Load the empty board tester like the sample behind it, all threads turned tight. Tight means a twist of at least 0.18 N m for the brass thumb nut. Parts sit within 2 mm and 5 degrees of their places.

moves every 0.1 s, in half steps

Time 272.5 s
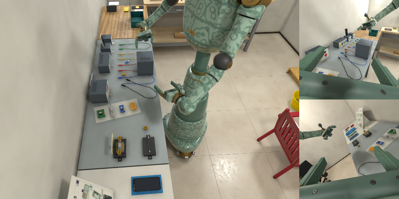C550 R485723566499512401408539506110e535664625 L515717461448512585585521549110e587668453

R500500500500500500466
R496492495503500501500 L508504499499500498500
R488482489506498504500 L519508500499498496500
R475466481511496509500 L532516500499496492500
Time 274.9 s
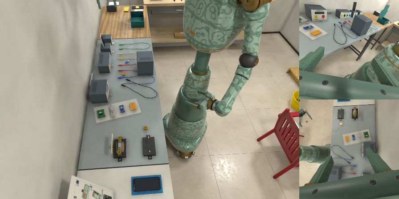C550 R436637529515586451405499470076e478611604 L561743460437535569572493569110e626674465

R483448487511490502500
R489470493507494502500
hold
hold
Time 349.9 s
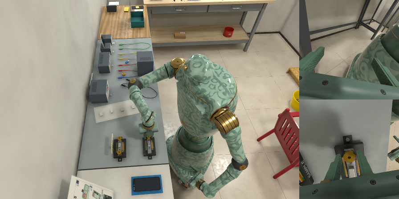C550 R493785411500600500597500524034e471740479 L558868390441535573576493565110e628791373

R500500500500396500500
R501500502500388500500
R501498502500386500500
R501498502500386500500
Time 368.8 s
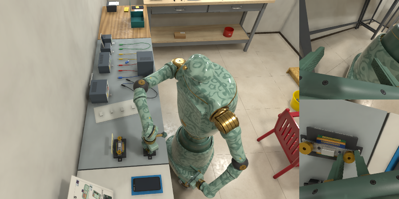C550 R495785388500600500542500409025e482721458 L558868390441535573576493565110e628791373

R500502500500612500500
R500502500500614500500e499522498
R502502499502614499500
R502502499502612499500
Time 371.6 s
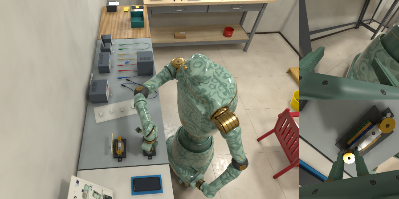C550 R495785388500600499553501585024e482736459 L559868390441535573576493565110e628791374

R498502501500610500500e499498498
R500502500502608499500
R500502500502582499500
R500502500500556500500
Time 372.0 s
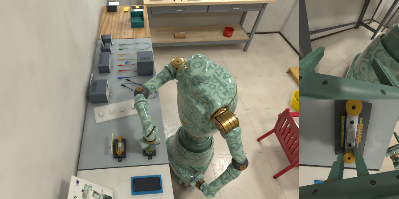C550 R495785388500600500594501533024e482737459 L558868390441535573576493565110e628791374

R498502501500542500500
R498502501500538500500
R500502500500538500500
R500502500500540500500
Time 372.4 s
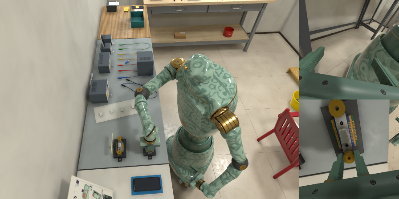C550 R495785388499600500600501506024e483738459 L559868390441535573576493565110e628791373

R500502500500552500500
R500502500500556500510
R500502500500512500500
R500500500500456500500
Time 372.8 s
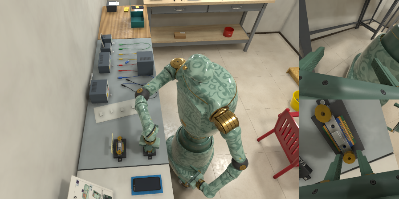C550 R495786388499600500599501488034e483740459 L558868390441535573576493565110e628791373

R500498500500416500500
R500498500500396500500
R501498502500390500500
R501498502500388500500
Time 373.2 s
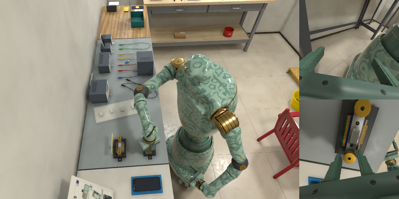C550 R495785388499600500586501551034e482735459 L558868390441535573576493565110e628791373

R501498502500388500500
R502498499500388500500
R502498499500386500500e499482498
R500498500500386500500
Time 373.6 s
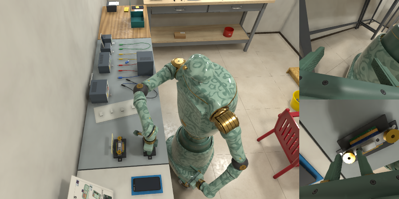C550 R495785388500600500510501599034e481730459 L558868390441535573576493565110e628791374

R500500500500388500500
R500500500500392500500
R501498502500418500500
R501498502500446500500
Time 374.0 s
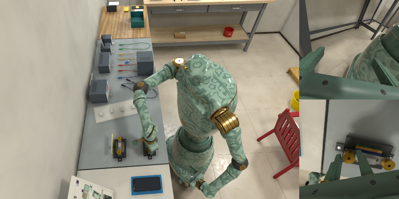C550 R495785388500600500445500584034e481726459 L558868390441535573576493565110e628791374

R500498500500460500500
R502500499500462500500
R500500500500464500500
R501498502500458500500
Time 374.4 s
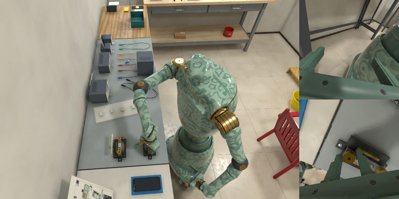C550 R495785388500600500424500565034e481724459 L558868390441535573576493565110e628791374

R500498500500432500500
R500498500500406500500
R500498500500392500500e501488502
R500498500500388500500
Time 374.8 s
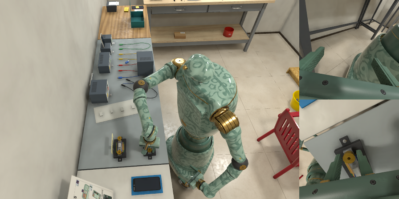C550 R495785387500600500400500501034e482722458 L558868390441535573576493565110e628791374

R501500502500386500500
R500500500500386500500
R501498502500386500500
R503498501499388498500
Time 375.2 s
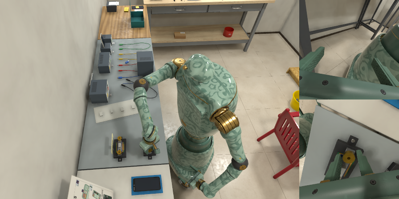C550 R495785388500600500432500427034e482718458 L558868390441535573576493565110e628791373

R500498500499388498500
R500498500500388500500
R500500500500388500500
R502498499500386500500e501496502
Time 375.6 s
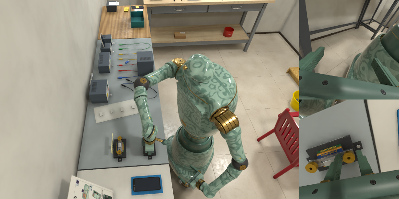C550 R495785387500600500508500400034e483716458 L558868390441535573576493565110e628791374

R500498500500386500500
R501500502500390500500
R501498502500404500500
R500498500500424500466
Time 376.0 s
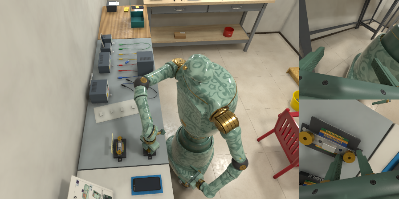C550 R495785388500600500569500428034e483714458 L558868390441535573576493565110e628791373

R500498500500454500500
hold
hold
hold
hold
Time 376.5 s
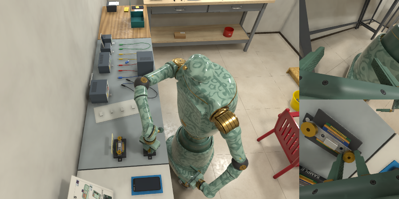C550 R495785387500600500582500443025e483714457 L559868390441535573576493565110e628791373

R500500500500532500500
R500500500500566500500
R500500500500594500500
R500500500500610500500
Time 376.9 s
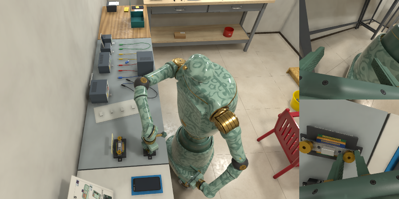C550 R495785387500600500543500410025e483715457 L558868390441535573576493565110e628791373

R500500500500618500500
R500500500500620500500e495516504
R500500500500620500500
R500500500500620500500
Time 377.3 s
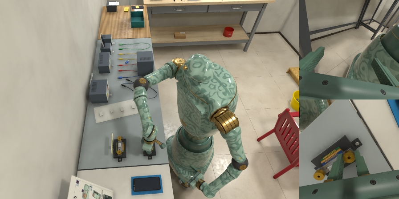C550 R495785388500600500458500409025e482717458 L558868390441535573576493565110e628791373

R500500500500618500500
R500500500500618500500
R500500500500620500500
R499500498500620500500e498520501
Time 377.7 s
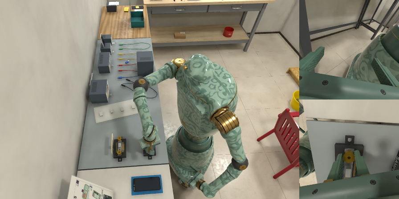C550 R495785388500600500403500475025e482719458 L559868390441535573576493565110e628791373

R499500498500620500500
R499500498500620500500
R499500498500620500500
R499500498500620500500
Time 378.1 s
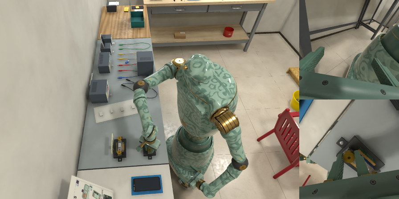C550 R496785388500600500419500559025e481723459 L559868390441535573576493565110e628791373

R499500498500620500500
R499500498500618500500e499526503
R497500499500618500500
R497500499500614500500
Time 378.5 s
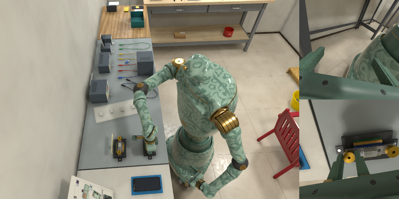C550 R496785388500600500493500600025e481728459 L558868390441535573576493565110e628791373

R497500499500588500500
R497500499500558500500
R498500501500544500500
R498500501500540500500
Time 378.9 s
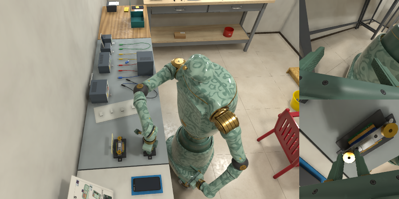C550 R496785388501600500536500593025e481730459 L559868390441535573576493565110e628791373

R498500501501538502500
R498500501501544502500
R498500501500572500500
R498500501500602500500
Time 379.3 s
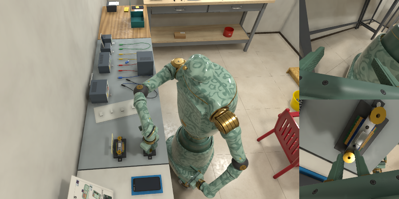C550 R496785387500600500573500568025e481732459 L559868390441535573576493565110e628791373

R498500501500616500500e506530498
R498500501500616500500
R500500500500602500500
R499500498500576500510
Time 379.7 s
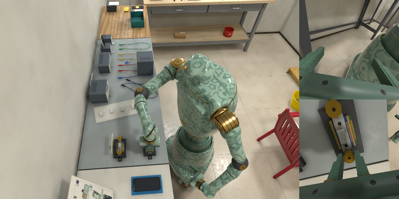C550 R495785388500600500600500497025e482738459 L558868390441535573576493565110e628791373

R499500498500518500509
R500500500500458500500
R501498502500414500500
R501498502500394500500
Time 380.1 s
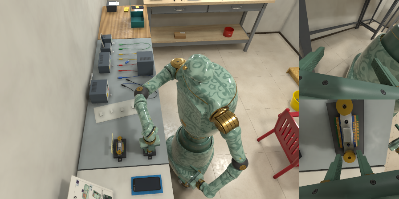C550 R495785387500600500595500531034e482736459 L558868390441535573576493565110e628791373

R501500502500388500500
R500500500500388500500
R500498500500388500500
R502498499500386500500e499484503
